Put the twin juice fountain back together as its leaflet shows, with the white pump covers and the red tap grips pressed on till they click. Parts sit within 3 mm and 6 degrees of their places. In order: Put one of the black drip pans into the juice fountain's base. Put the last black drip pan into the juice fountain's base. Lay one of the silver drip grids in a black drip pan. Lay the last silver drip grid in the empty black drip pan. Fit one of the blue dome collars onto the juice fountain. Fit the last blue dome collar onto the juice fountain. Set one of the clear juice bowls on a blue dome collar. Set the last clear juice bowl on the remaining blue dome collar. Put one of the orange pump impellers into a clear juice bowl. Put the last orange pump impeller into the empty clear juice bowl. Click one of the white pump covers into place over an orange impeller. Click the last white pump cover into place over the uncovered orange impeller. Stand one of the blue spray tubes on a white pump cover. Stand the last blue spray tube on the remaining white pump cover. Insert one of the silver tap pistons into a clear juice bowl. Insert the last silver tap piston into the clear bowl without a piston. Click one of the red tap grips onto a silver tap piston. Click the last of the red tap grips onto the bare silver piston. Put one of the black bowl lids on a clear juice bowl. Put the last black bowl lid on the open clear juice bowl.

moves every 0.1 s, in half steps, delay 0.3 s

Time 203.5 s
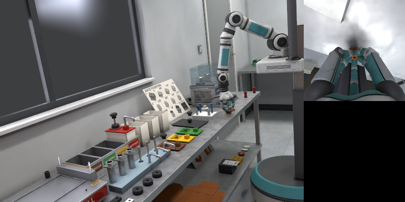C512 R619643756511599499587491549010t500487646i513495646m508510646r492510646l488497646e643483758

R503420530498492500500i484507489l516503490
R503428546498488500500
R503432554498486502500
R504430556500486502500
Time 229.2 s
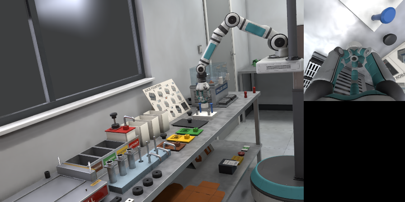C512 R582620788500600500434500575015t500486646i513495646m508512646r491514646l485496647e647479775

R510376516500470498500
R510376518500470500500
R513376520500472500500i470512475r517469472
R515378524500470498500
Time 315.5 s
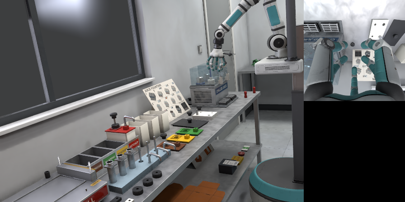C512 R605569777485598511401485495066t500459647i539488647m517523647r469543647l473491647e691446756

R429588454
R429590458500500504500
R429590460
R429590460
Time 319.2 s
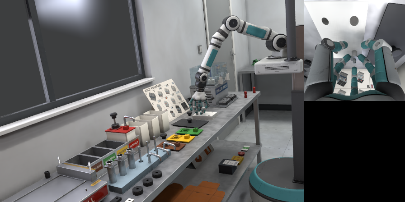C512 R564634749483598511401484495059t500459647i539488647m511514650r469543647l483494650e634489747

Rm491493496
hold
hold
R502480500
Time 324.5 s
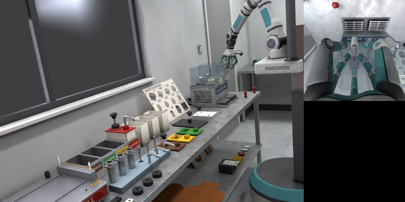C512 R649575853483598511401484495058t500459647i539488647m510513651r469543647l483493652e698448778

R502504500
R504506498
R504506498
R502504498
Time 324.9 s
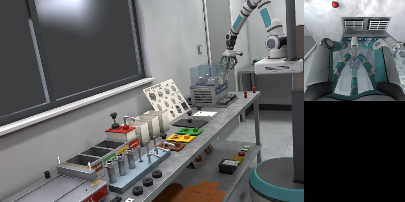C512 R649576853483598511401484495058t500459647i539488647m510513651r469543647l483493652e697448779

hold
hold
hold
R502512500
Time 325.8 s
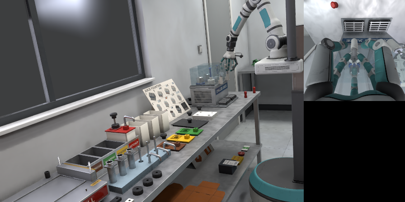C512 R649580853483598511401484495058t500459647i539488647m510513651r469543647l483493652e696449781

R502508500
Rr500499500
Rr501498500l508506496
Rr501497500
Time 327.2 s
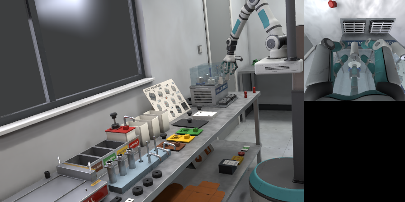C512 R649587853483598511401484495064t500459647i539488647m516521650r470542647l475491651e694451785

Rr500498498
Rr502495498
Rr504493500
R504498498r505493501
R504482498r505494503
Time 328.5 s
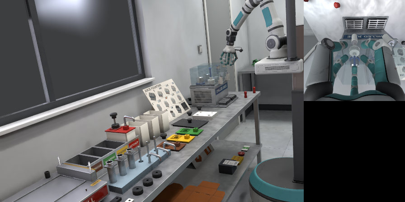C512 R650566852483598511401484496063t500459647i539488647m516521649r470542648l475491649e700446774

R549518479504538496500l500500499
R548550491506548496500
R546576501508556498500
R542586509508554498500
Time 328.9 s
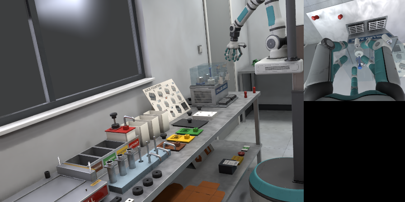C512 R659560847489598516402486517065t500459647i539488647m517523647r469543647l473491647e706444762

R536586513508550498500
R528580513510544500500
R522570511510536500500
R520564511508532502500
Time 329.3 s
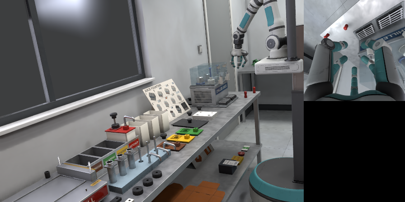C512 R669577847498597524416486552066t500459647i539488647m517523647r469543646l473491647e705444766

R520560511508532502500
R518556511510530502500
R516552510510526502500
R514550510508524502500
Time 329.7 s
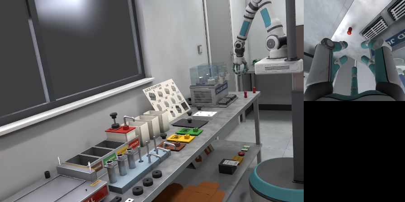C512 R674592850505596529433482572066t500459647i539488647m517523647r469543646l473491647e698448779

R514548510508526502500
R516550510510526502500
R518552509510526504500
R516552510510526504500
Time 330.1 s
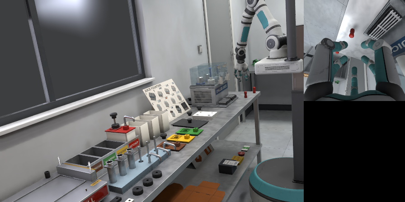C512 R677604853511594533449476583066t500459647i539488647m517523647r469543646l473491647e692454790

R514550510510526504500
R514544510510522504500
R512536508508518504500
R508518504506510502500
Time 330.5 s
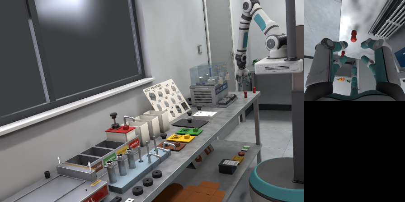C512 R681616855516592537466470589066t500459647i539488647m517523647r469543646l473491647e687461801

R504504500
hold
hold
Rr508489500
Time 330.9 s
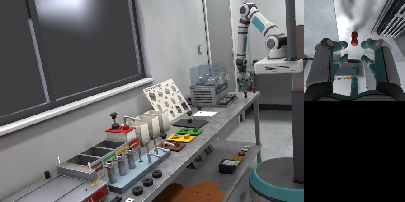C512 R683622857518590540476465590066t500459647i539488647m517523647r469543646l473491647e684468808

Rr505493503
Rr505492503
Rr509487498
Rr511485496
Rr511485495
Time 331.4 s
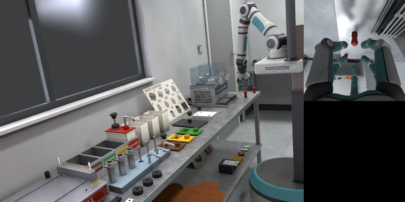C512 R683622857518590540476465590061t500459647i539488647m517523647r473537647l473491647e684468808

Rr509487495
Rr509488495
Rr508489495
Rr508490495
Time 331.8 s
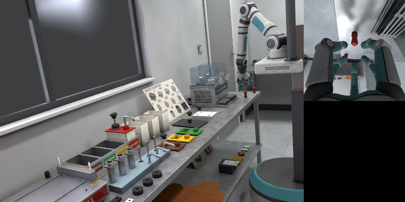C512 R683622857518590540476465590049t500459647i539488647m517523647r483523645l473491647e684468808

Rr507490495
Rr507490495
Rr507490494
Rr507490494
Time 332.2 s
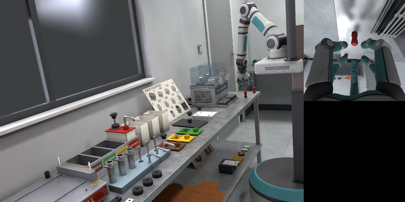C512 R683622857518590540476465590039t500459647i539488647m517523647r492510640l473491647e684468808

R500498498r507490493
Rr507491493
Rr505494494
R502500498
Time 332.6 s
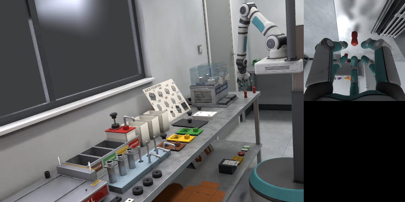C512 R683622857518590540476465590031t500459647i539488647m517523647r500499634l473491647e684468808

hold
hold
R502516500
R502534500
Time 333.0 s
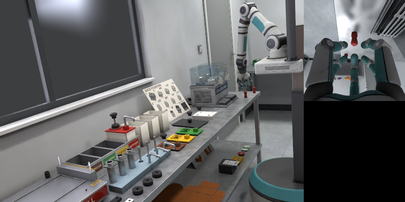C512 R683622857518590540476465590038t500459647i539488647m517523647r507491627l473491647e684468808

R502550500
R502558500
R500550500
R502532498
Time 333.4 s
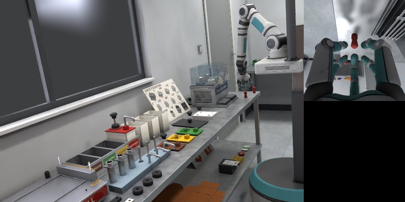C512 R683626857518590540476465590038t500459647i539488647m517523647r507491626l473491647e682471810

R502514498
hold
hold
hold
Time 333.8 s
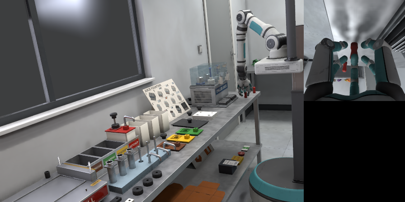C512 R683637857518590540476465590038t500459647i539488647m517523647r507491626l473491647e679480817

Rm495493501l508503501
hold
Rl508503501
Rm495493500l508503500
Rm495493500l508503500
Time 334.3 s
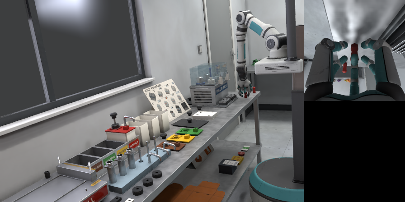C512 R683637857518590540476465590038t500459647i539488647m516522647r507491626l474491647e679481817

Rm494492499l509503499
Rl509503499
Rm492491496l511503497
Rm491490496l512504496
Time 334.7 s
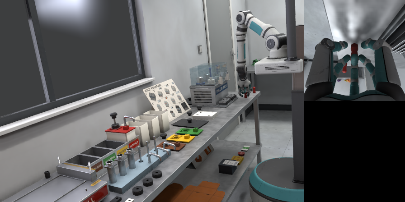C512 R683637857518590540476464590032t500459647i539488647m511515649r507491626l482494649e679481817

Rl511505495
hold
hold
R502480498
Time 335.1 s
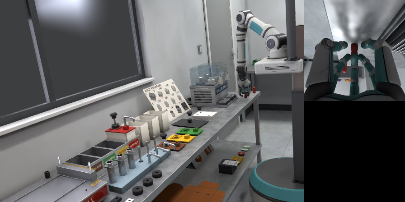C512 R683637857518590540476464590031t500459647i539488647m511514651r507491626l484494651e679480817

R500454498
R496428498496492500500
R490412498492482498500
R488418498492478498500
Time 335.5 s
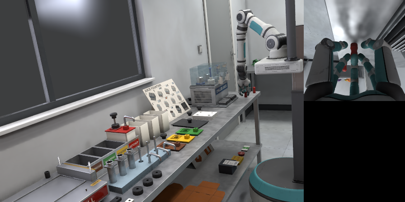C512 R683634857518590540476465590031t500459647i539488647m511513652r507491626l484493651e679479816

R488440498492478498500
R488454498490478496500
R488456498490478496500
R488456498492478498500
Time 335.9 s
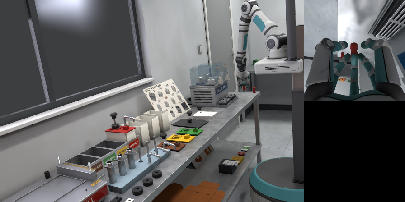C512 R680617856514592538464469588031t500459647i539488647m511513652r507490626l484493651e686465805

R488456498492478498500
R488454498492476498500
R486452498492476500500
R486454496492476500500
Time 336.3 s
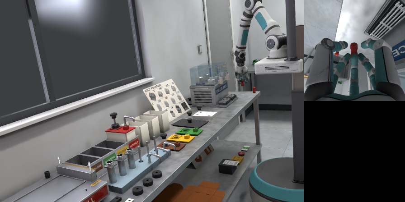C512 R677608856510594534450476583031t500459647i539488647m511513652r507490626l484493651e690458797

R486454498492474498500
R486452498492474498500
R484444498492470500500
R480436497492464502500
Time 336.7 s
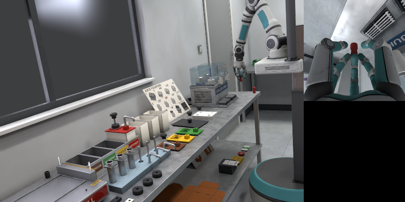C512 R674598856505595530435480574031t500459647i539488647m511513652r507490626l484493651e694453789

R478432497492462502500
R474424497494458504500
R466412497494448506500
R460408495496442508500
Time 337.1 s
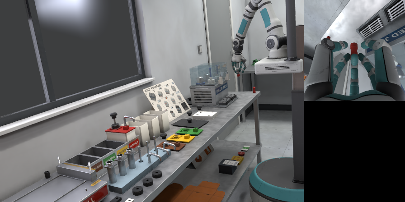C512 R669585855498597525420484557031t500459647i539488647m511513652r507490626l484493651e699448780

R454418495502442512500
R452440493508450516500
R452470493515462520500
R460502495517472520500
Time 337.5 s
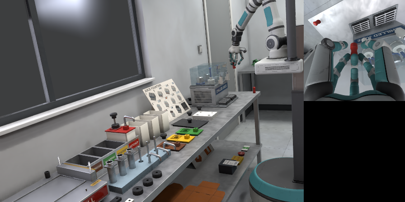C512 R661567854485597519405481523031t500459647i539488647m511513652r507491626l484493651e704445770

R470528497514482516500
R484544496510490510500
R496548498
R502536500
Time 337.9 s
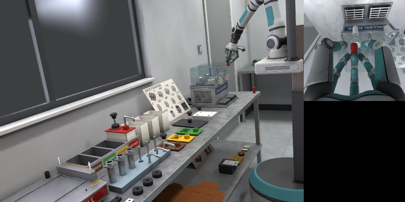C512 R649563853466591523406466494031t500459647i539488647m511513652r507490626l484493651e705444766

R502518500
R502504498
hold
hold
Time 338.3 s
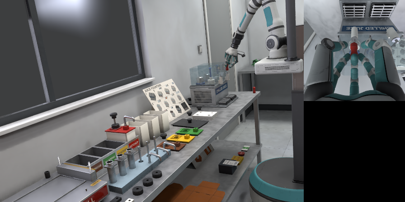C512 R649571853464590524407465491031t500459647i539488647m511513652r507490626l484493651e703445770

hold
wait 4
R502500500500500502500
R504504498498500502500
R504508498496500502500
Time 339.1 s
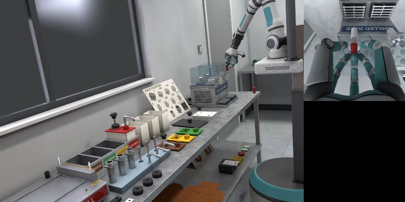C512 R649571853464590524407465491031t500459647i539488647m511513652r507490626l484493651e703445770

R502508500
R498504502498500502500
R498502502
R498502502
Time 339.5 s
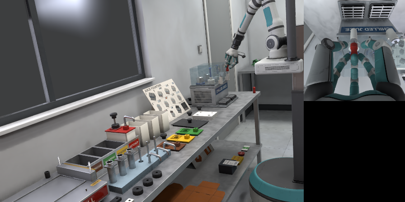C512 R649573853463590523407464492031t500459647i539488647m511513652r507490626l484493651e703446771

R502504500
R504506498
R504508498
R502508498
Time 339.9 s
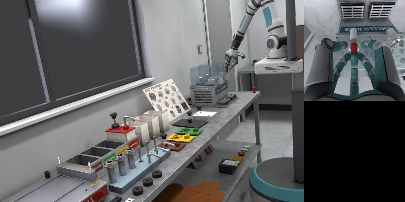C512 R648573853462590522407463492031t500459647i539488647m511512652r507490626l484493651e702446773

hold
R502500500
hold
hold
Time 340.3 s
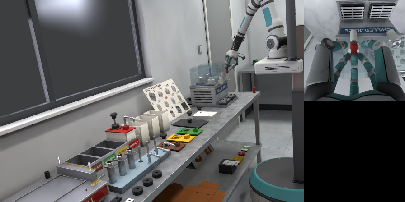C512 R648575853462590522407463492031t500459647i539488647m511512652r507490626l484493651e702446774

R502506498
R502512498
R502514500
R502516500
R502518500
